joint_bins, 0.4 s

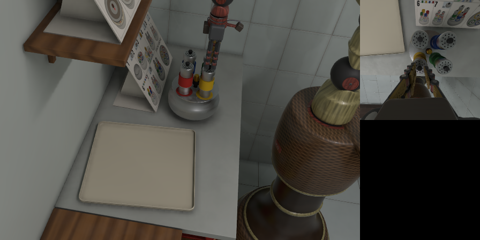R joints 22 -2 29 96 0 56 -9, 500 -184 289, 0 0 -100, -22 -98 0, 24. Torso joints 251. Camera 883 1023 1168, -17 -70 -69, -98 15 9

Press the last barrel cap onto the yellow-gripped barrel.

136 103 122 144 128 142 120 123 128
